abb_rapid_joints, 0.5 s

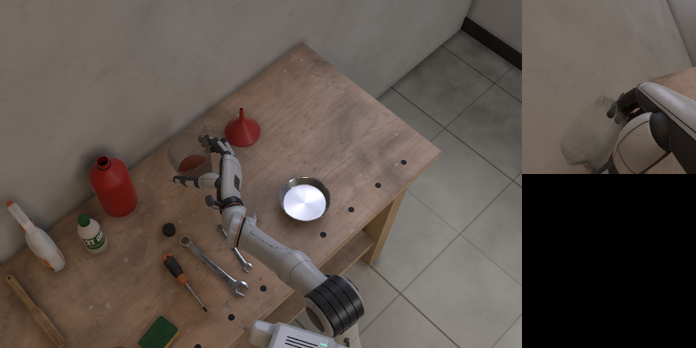R joints -39 10 120 43 -39 56, 649 423 157, 50 80 -34, 87 -48 15, 113, tips 21 -6 178, 29 130 178, 5 128 178, -18 125 173, -40 146 147. Torso joints 392. Camera -279 195 1700, 50 2 -87, 3 -100 0
MoveAbsJ [-38.5,10.0,120.1,42.6,-39.2,56.0], vmax, fine, tool0;
g_MoveTo 113.5;
Set_thumb [21.4,-5.8,177.6];
Set_index [29.1,129.6,177.9];
Set_middle [5.3,128.5,177.9];
Set_ring [-18.1,124.9,172.6];
Set_little [-40.1,145.5,146.7];
Set_torso [391.7];

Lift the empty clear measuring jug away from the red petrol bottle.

MoveAbsJ [-47.1,16.8,111.7,60.7,-61.7,43.2], vmax, fine, tool0;
g_MoveTo 97.9;
Set_thumb [20.4,23.2,179.6];
Set_index [28.9,110.6,177.9];
Set_middle [5.8,117.7,176.9];
Set_ring [-17.6,119.9,172.5];
Set_little [-40.1,145.7,147.0];
